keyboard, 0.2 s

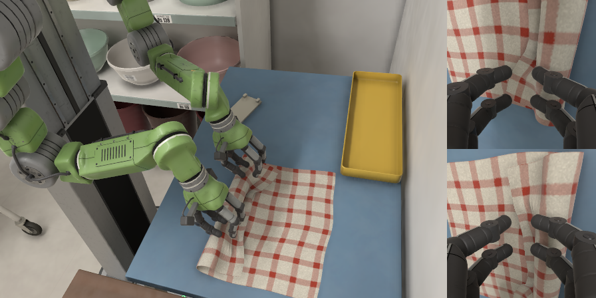R -74 740 482, 33 94 -12, -89 35 30, 20, tips 18 -18 147, 18 18 147, -18 18 147, -18 -19 146. L -14 742 653, 33 94 -11, -89 35 31, 21, tips 18 18 147, 18 -18 147, -18 -19 147, -18 19 147. Base. Camera 818, -8 71 70, 99 11 0

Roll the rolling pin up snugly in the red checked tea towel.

R> a11 w4 k3 l8 L> a11 w4 k3 l8 x1
